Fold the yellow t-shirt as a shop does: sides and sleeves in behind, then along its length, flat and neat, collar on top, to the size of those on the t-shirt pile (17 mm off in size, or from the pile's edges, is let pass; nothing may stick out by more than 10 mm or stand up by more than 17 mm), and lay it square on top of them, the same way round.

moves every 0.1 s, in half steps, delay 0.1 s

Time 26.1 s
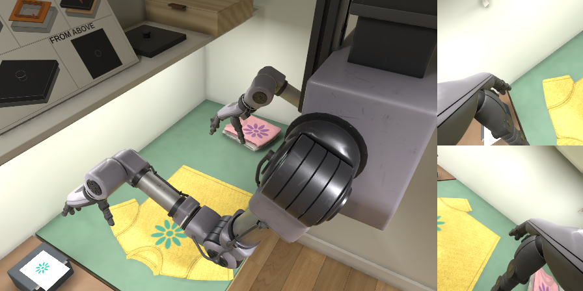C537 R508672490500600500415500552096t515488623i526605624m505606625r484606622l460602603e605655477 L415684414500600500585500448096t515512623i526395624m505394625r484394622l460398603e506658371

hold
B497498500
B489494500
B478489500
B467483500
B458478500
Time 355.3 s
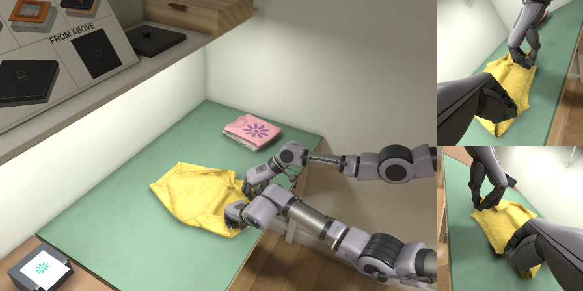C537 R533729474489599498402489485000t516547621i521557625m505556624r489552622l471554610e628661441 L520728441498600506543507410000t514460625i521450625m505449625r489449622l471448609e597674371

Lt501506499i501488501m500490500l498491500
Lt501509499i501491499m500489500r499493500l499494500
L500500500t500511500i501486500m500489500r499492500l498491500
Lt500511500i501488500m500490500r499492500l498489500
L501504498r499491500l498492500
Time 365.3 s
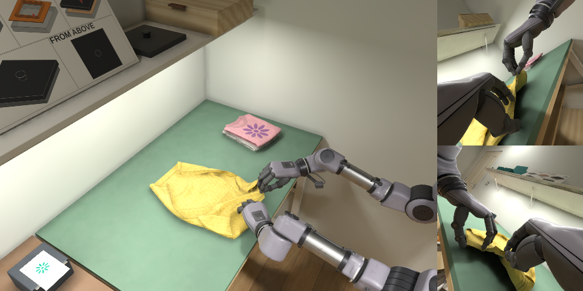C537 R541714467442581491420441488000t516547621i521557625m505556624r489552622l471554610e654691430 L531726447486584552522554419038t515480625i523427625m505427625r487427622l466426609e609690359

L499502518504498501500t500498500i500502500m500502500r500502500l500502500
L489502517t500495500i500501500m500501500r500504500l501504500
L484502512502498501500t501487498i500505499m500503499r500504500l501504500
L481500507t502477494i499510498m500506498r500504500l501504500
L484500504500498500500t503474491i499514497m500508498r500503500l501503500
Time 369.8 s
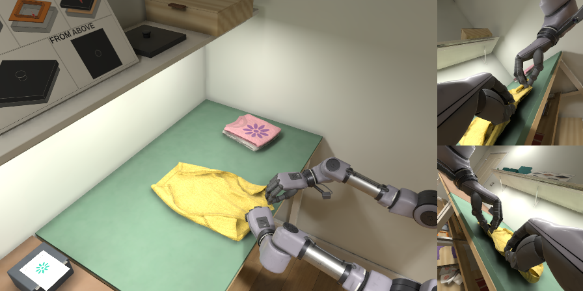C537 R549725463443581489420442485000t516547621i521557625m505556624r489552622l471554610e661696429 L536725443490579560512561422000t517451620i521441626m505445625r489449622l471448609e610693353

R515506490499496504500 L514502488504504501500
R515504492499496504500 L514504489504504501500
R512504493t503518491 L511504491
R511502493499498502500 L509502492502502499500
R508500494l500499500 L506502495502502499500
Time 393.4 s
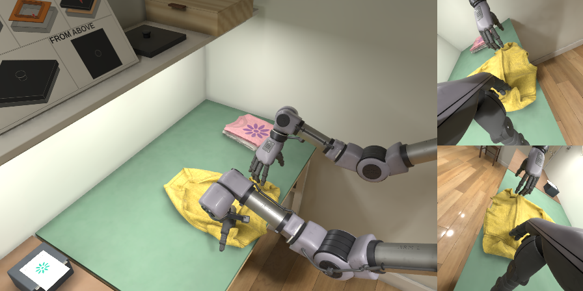C537 R550716492513599510426517435096t515487623i526606624m505605625r484606622l461601604e622675457 L507716422496599483475483405096t515512623i526395624m505396626r484394622l461399604e571675374

R496508493495504509500 L505506506511496497500m500521499
R498506493493504510500m500482500 L505506506511496497500m500517499
R500506494493504510500m500486500 L505506504511496499500m500513499
R500506494493506508500m500490500 L505506504511494499500m500509500
R500504494494506507500m500493500 L506506502511494499500m500506500
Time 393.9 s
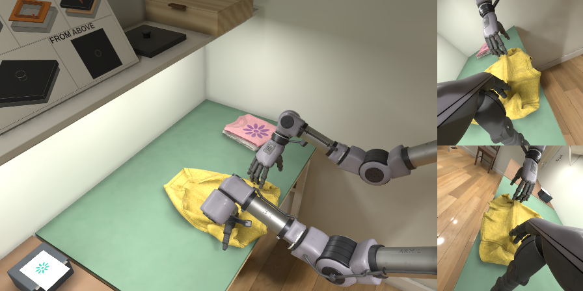C537 R548718488505600504424506435096t515487623i526606624m505595627r484606622l461601604e625678456 L509718425499600494476494403096t515512623i526394624m505406626r484394622l461399604e573678372

R499504496494504505500m500496500 L504502501509494498500m500504500
R500502500496504505500m500499500 Lm500501500
R500500500m500501500 L499502502502498499500m500499500
Rm500502499 L500502500m500497500
Rm500503499 Lm500497500
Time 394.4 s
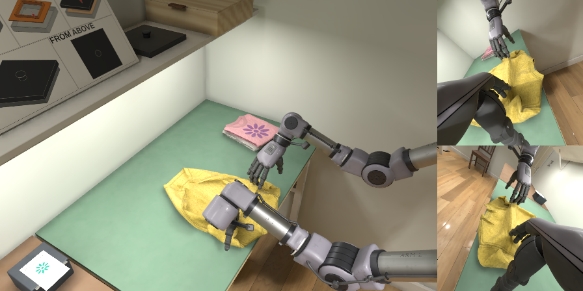C537 R548719487500600500422500437096t515487623i526606624m505597627r484606622l461601604e627680456 L510718426500600500479500402096t515512623i526395624m505404626r484394622l461399604e574680370

Rm500503499 Lm500496500
Rm500503500 Lm500496500
Rm500504500 Lm500496500
Rm500505500 Lm500496499
Lm500497499
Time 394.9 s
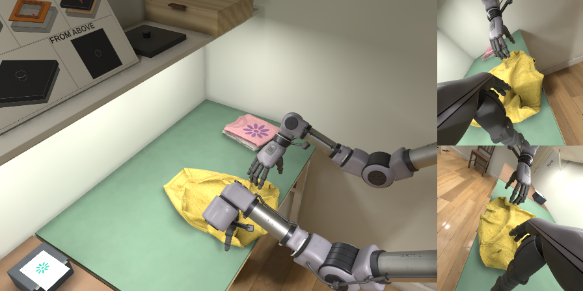C537 R548719487500600500422500438096t515487623i526606624m505602626r484606622l461601604e627680456 L510719426500600500480500402096t515512623i526395624m505397626r484394622l461399604e574680369

hold
hold
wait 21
R501502502 L499502498
R503506505 L497506495
R504510507 L496510493
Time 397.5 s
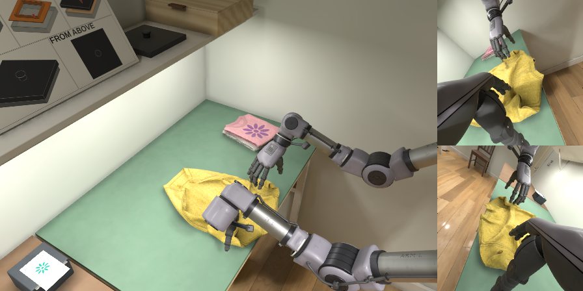C537 R548719487500600500422500438096t515487623i526606624m505606626r484606622l461601604e627680456 L510719426500600500480500402096t515512623i526395624m505394625r484394622l461399604e574680369

R505512510t500502501i500499501m500499500r500498500l500498501 L495512490t500493502i500502501m500502500r500502500l500502501
R507514511t500505501i500495501m500496499r500495500l501496502 L493514489i500505501m500505500r500505500l501504502
R507512511m500496500l501496502 L493514489m500506500
R506510508t499504501i500496500m500495500r500495500 L496510493i500505500m500506500r500505500
R503508505t499504500i500500499m500496500r500496500 L497506495t500494501i500501501m500501501
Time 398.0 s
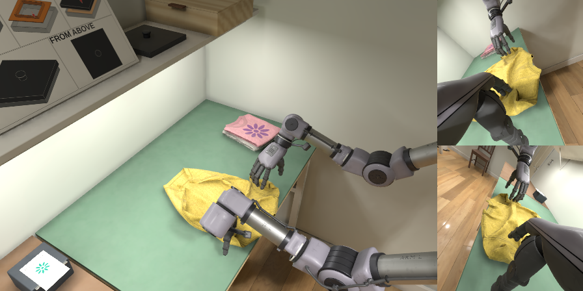C537 R550722490500600500422500438093t516492624i525597627m505602625r484602622l462596607e629681458 L509722423500600500480500402092t515506624i525400626m505399625r484399622l462405607e573681367

R501504502i500502498 Lt500499500i500501500m500501500r500501500
Rt500497500i501507498m500503500r500504500l499505498 Lr500501500
Rt500492499i501511497m500507500r499506500l499507497 Lt499504500i500500499m500499500r500499500l499497499
Rm500507500r499506500 Lt500506499i501493498m500495500r500496500l499495497
Rr500504500 Lt500507498i501490497m500493500r499494500l499494497
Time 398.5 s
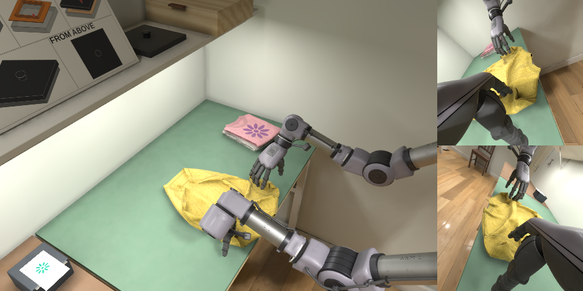C537 R550723490500600500422500438096t515490624i525601626m505604625r484603622l461600604e629681458 L508723423500600500480500402089t515506625i525404627m505400625r485400622l461403606e573681367

Lr499494500
hold
Ll500499500
Lt500501500
hold
hold
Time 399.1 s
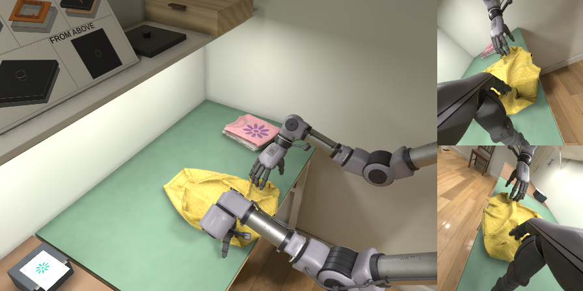C537 R550723490500600500422500438096t515488623i526606624m505606625r484606622l461600604e629681458 L508723423500600500480500402096t515512623i526397625m505394625r484394622l461399604e573681367

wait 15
R500498500 L500498500
R500494500t500501500i500499500m500499500r500499500 L500494500t500499501i500499500m500501500r500502500l500499500
R499486498m500499500 L502488501500498500500t500499500i500498499m500501500r500501500l500499499
R499480496500502500500r500499500l500501500 L504482501i500499500r500501500
R501476496500504500500r500499500 L506476500500496500500
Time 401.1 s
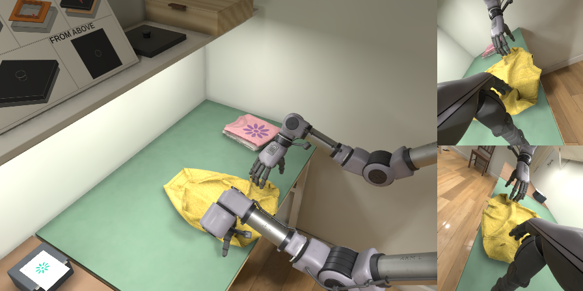C537 R550721490500600500422500438096t515489623i526604625m505605625r484605622l461600604e629681458 L509721423500600500481500402096t515512623i526396625m505395625r484395622l461399604e573681367

R506472495500504500500t500502501i500498501m500498500r500498500l500499500 L506470500500496500500t500498501i500501501m500502500r500502500l501503502
R508468494500506500500 L507470496500494500500t500498501
R510468495500508500500t500504501i500496501l500501500 L509468492500494500500t500496501i500503501r500501500l500500501
R516470496500508500500r500497500l500499501 L510468488500492500500r500503500l500501500
R521470498500510500500t500508502i500498501m500498501r501494500l501496502 L513468483500490500500t500494501i500501500m500502500r500505500l501503501
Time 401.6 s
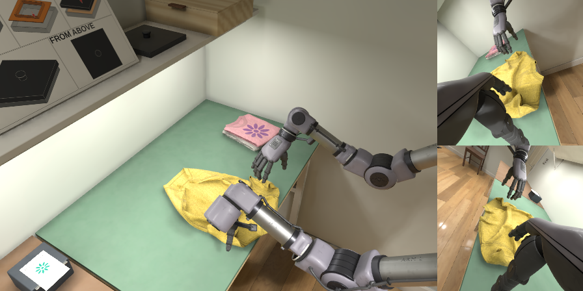C537 R552713489499600500418500443096t515492624i525601626m505604625r484603622l461601604e630682457 L511713422500600500485500401095t515508624i525399626m505396625r484397622l461401605e575683366

R526470497500512500500t500502500m500498500r500499500l500501500 L515470477500488500500t500499500i500498499r500501500l500501501
R530472496499514498500t500504500i500496500m500495500r500498500l500499500 L516472474498486499500t500496500i500501499m500505500r500502500l500502501
R534472498499514498500i500497500m500493500r500496500l500499501 L515474469498484499500t500496500i500503499m500505500r500505500l500502501
R535474500500514500500t500504500i500495499r501493500l501494503 L515476469501486498500i500506499m500506500r501506500
R533480501500514500500t500504500m500495500r500495500 L515480471501488498500t500496500m500505500l501504501
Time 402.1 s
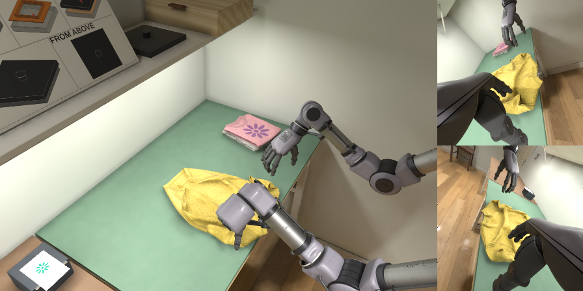C537 R560705488500600500412500453085t515497624i525597626m505597625r485597622l461598605e635687455 L515705415500600500498500400084t515502625i525404627m505402625r485403622l462406607e579687363

R527486500500512500500t500505500i500497500m500496500r500495500l501495502 L511484476500490500500t500496500i500501499m500505500r500505500l501504501
R518490501500508500500t500504500i500496500m500495500r500495500 L508490486500492500500i500502499m500505500r500505500
R510494501t500503500i500495500m500495500l501497501 L505494491i500499500m500501500
Rt500507500i500496500m500498499l501497501 L502498494498498499500t500492500i500504500m500502500r500502500
R500500500t500501500i500500499m500499500 Lt499500500i500502500
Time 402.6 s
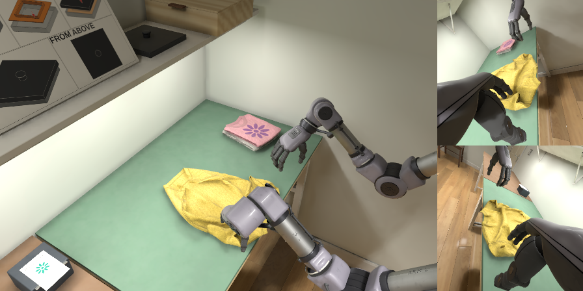C537 R565702489500600500408500460072t515503625i524590625m505590625r485590622l463591608e640690455 L517702410500600500505500400075t516498625i525408625m505408625r485410622l463411609e581690359

Rt500501500i500499500m500499500 Lt500498500i500501500r500501500
Rt500498500m500499500 Lt500491500i500505500m500505500
Rt500498500i500500501m500501500r500501500 Lt500501500i500501500m500502500l500502501
R493500496i500501500m500501500 Lt500502500i500500499
R483500493499498502500t500498500i500502500m500502500r500502500l500501500 Li500498500
R467502486496494505500t500496500i500503500m500503500r500503500l499502499 Ll500499500
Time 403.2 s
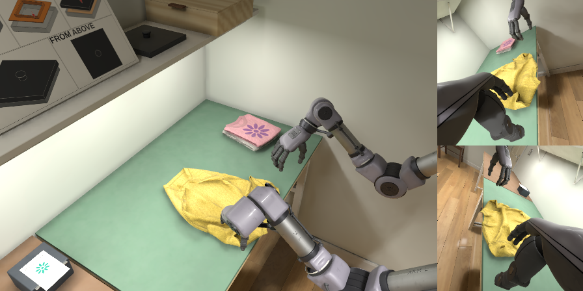C537 R565702488500600500408500460071t515504625i524590626m505590625r485590622l463589609e640690454 L517702410500600500506500400067t515493625i524412625m505411625r485410622l463412609e581690359

R452504479495492509500t500497500i500502500m500502500
R438508471495490511500t500495500i500504500m500505500r500505500l499504498
R427512466494488513500t500498500i500502500m500502500r500502500l499505498
R422514466494488513500t500495500i500505500m500505500r500505500l499506498
R424518467494488513500t500498500i500502500m500502500r500502500l499505498
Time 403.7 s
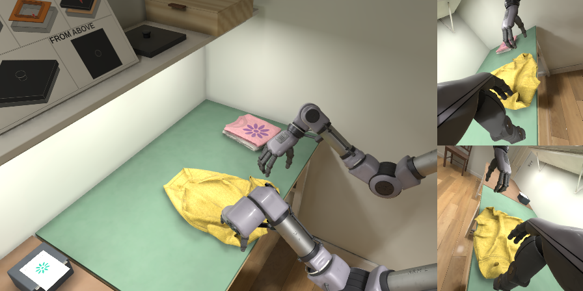C537 R550704482492600495412491452081t515499625i525594626m505595625r485595622l463590609e632686451 L517702410500600500506500400069t515495625i524411626m505411625r485411622l463411609e581690359

R429522466495488511500t500495500i500505500m500505500r500505500l499507497
R441524472495488509500t500498500i500502500m500502500r500502500l499504498
R452526478495490509500t500495499i500505500m500505500r500505500l499506497
R464528481498492506500t500494498i501505499m500507500r499507500l499506497
R475532484499492504500i501505499m500507500
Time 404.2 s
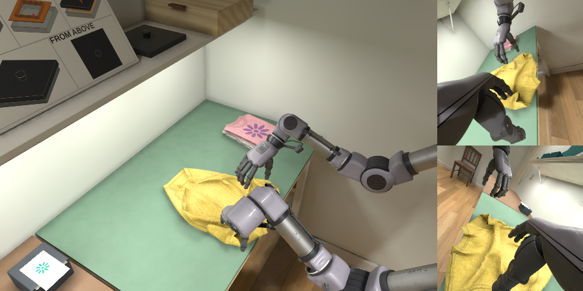C537 R533709473484598488420481444091t515494625i525600626m505599625r484600622l462596606e623679450 L517702410500600500506500400069t515495625i524411626m505411625r485411622l463411609e581690359

R485536487499494502500
R490542491500494500500
R493540494
R497534497499498502500
R500528500
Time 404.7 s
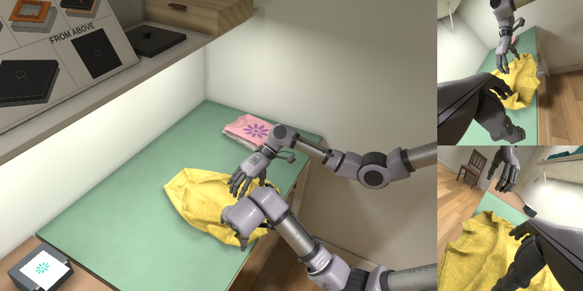C537 R528719470484598487423479439096t515488623i526605625m505606625r484606622l460602603e620676450 L517702410500600500506500400069t515495625i524411626m505411625r485411622l463411609e581690359

R501522502
R501514502
R499508502
R500504500
R501502502
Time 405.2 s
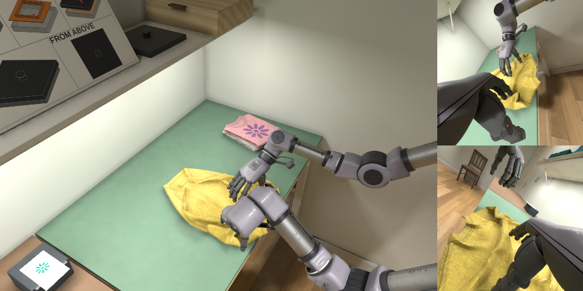C537 R528725470483598487423479439096t515488623i526605625m505606625r484606622l460602603e620675451 L517702410500600500506500400069t515495625i524411626m505411625r485411622l463411609e581690359

R503502503501500498500
R505500506
R504500507502500499500
R505502512503500497500
R508502517503500497500
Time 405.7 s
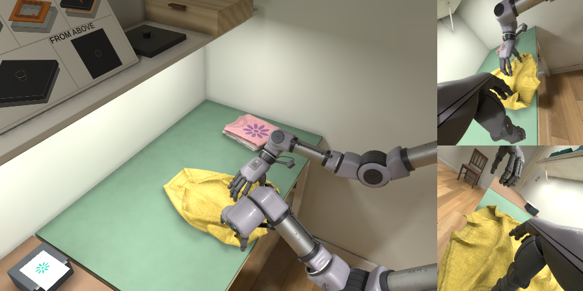C537 R529725472484598487423480439096t515488623i526605625m505606625r484606622l460602603e620675452 L517702410500600500506500400069t515495625i524411626m505411625r485411622l463411609e581690359

R511500520
R512500522501500498500
R512502524
R511500526500502500500
R512500529
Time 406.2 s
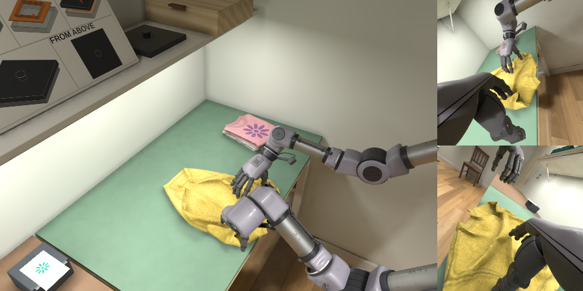C537 R532725477486598489423482439096t515488623i526605625m505606625r484606622l460602603e621675455 L517702410500600500506500400069t515495625i524411626m505411625r485411622l463411609e581690359

R512500529500504500500
R510498530
R512500531500504500500
R510500530500504500500
R508502529500506500500
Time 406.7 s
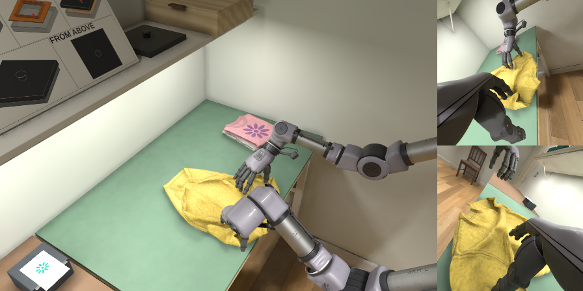C537 R535725485486598489421482441096t515488623i526605625m505606625r484606622l460602603e623675460 L517702410500600500506500400069t515495625i524411626m505411625r485411622l463411609e581690359

R506500529500506500500
R508500529500506500500
R507500531500506500500
R505500531500506500500
R505498531500506500500
